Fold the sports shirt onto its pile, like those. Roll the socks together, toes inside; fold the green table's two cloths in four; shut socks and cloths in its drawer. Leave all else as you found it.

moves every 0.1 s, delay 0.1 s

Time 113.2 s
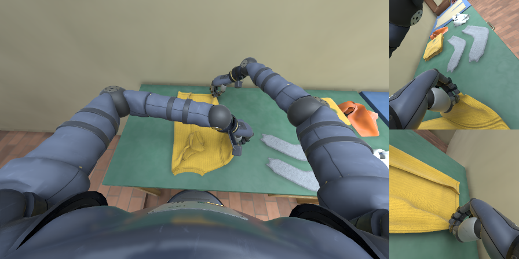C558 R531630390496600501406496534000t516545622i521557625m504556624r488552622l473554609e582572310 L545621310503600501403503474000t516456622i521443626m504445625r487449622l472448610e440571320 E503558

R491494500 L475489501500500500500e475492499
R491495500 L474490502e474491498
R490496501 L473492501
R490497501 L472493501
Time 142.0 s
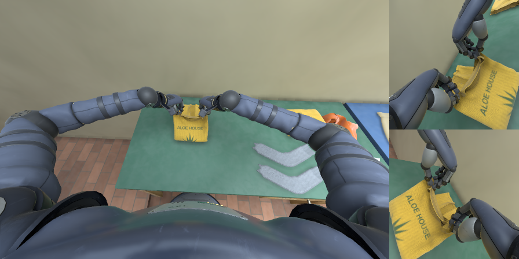C558 R513630357497600505447494585000t516548620i521555625m504556625r488552622l473553609e600584296 L479630358504600505438506422000t517455622i522442625m504444624r487447622l472446609e392573299 E503558

R501504531 L500505531
R501506529 L501506529
R501507528e487496510 L501507528
R500509526 L500509526
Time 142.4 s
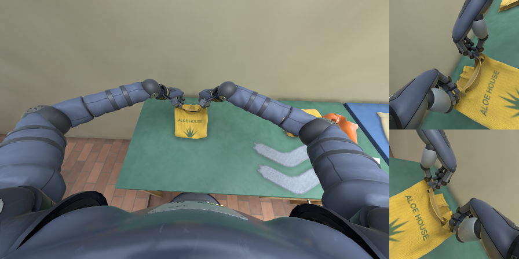C558 R513631370497600505447494585000t516548620i521555625m504556625r488552622l473553609e594583300 L480632372505600505439507421000t517455622i522442625m504444624r487447622l472446609e398574303 E503558

R501510524 L500510524e515500510
R500512521 L500511522
R500513519 L500512520
R500515517 L500516516
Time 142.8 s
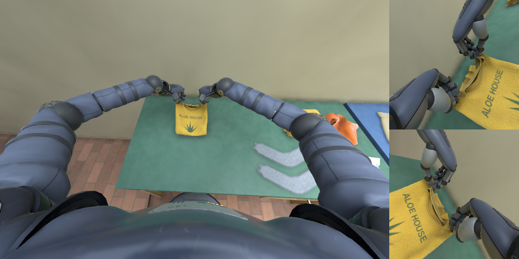C558 R514636381497600505447494585000t516548620i521555625m504556625r488552622l473553609e587582304 L480636383505600505439507421000t517455622i522442625m504444624r487447622l472446609e405574308 E503558

R500516515 L500517514
R501519511 L499519512
R501522509 L500521509
R500527506 L500527506
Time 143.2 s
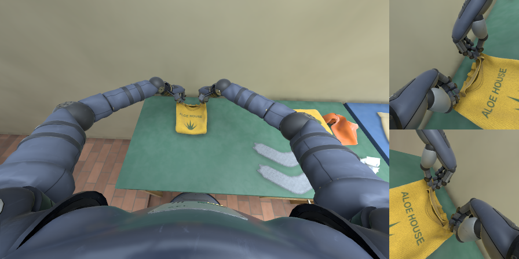C558 R514643387496600505447494585000t516548620i521555625m504556625r488552622l473553609e581584305 L480643389505600505439507421000t517455622i522442625m504444624r487447622l472446609e411578310 E503558

R500530503 L500531503
R500521501 L500521502
hold
R500500500
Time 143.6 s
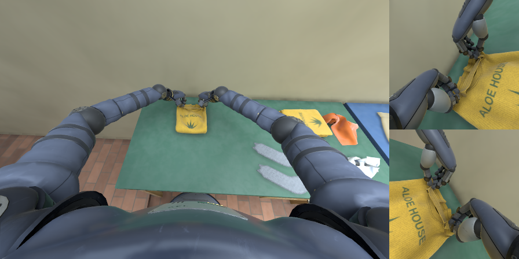C558 R514654389496600505447494585000t516548620i521555625m504556625r488552622l473553609e576588305 L480654391505600505439507421000t517455622i522442625m504444624r487447622l472446609e416583309 E503558

hold
hold
hold
R500502503499500499500 L500503503498500502500
